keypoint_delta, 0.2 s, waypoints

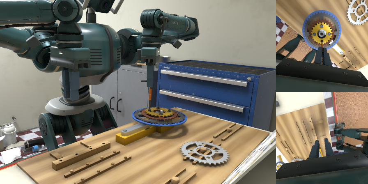R -169 153 592, 0 100 0, -74 0 67, 19. L 47 153 783, 2 100 -1, -20 0 -98, 4. Base. Camera 321, 1 23 97, 100 -4 0

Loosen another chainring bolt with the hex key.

R500500500 L499500498511500507489500497 B500500500
